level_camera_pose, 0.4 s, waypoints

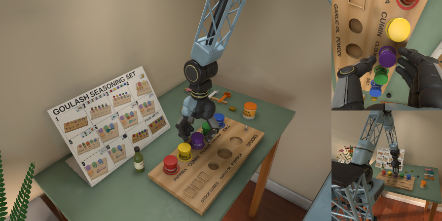R 96 610 695, 0 100 1, -89 0 45, 59, tips 0 -41 176, 30 38 178, 0 41 178, -30 38 178. Camera 686, -3 58 82, 100 5 0
R524652424500600501411500545059t500500500i500500500m500500500r500500500

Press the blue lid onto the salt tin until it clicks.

R529645429500600500411499545045t500508499i500493500m500492499r500493500
